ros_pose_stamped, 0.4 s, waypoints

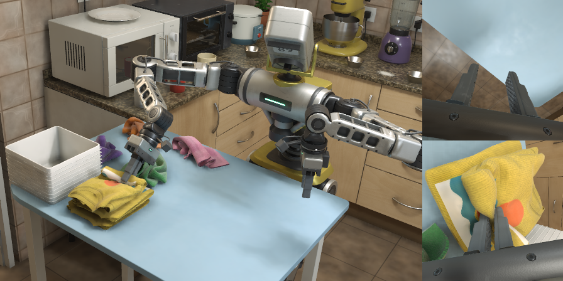R 552 -216 66, 71 2 -71, 71 3 71, 7. L 347 257 142, -1 0 -100, -85 -53 1, 40. Base. Camera 1507 774 906, -72 -52 -46, -61 79 6
right_pose: {position: {x: 0.5523, y: -0.2158, z: 0.0659}, orientation: {x: 0.642, y: 0.665, z: 0.274, w: 0.265}}
right_gripper: {position: 0.0066}
left_pose: {position: {x: 0.3468, y: 0.2567, z: 0.1424}, orientation: {x: 0.873, y: -0.487, z: -0.002, w: 0.002}}
left_gripper: {position: 0.0396}
base: {forward: 0.0000, left: 0.0000, turn_left: 0.000}

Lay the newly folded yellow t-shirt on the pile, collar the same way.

right_pose: {position: {x: 0.5539, y: -0.2146, z: 0.0679}, orientation: {x: 0.644, y: 0.666, z: 0.271, w: 0.260}}
right_gripper: {position: 0.0176}
left_pose: {position: {x: 0.3474, y: 0.2561, z: 0.1425}, orientation: {x: 0.873, y: -0.487, z: -0.002, w: 0.002}}
base: {forward: 0.0001, left: 0.0000, turn_left: 0.000}
